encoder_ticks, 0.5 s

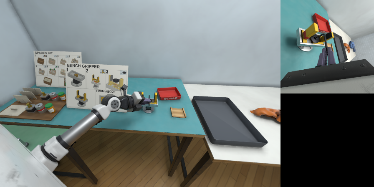R joints -114 84 85 124 66 35 -42, 668 224 980, 82 -41 -41, 20 -46 86, 5. Torso joints 582. Base. Camera 246 41 1387, 70 38 -61, 48 -88 0
754,3003,3017,3462,2801,2449,1567,5,582,0,0,2048

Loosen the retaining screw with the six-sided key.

755,2998,3030,3462,2810,2438,1566,0,582,0,0,2048
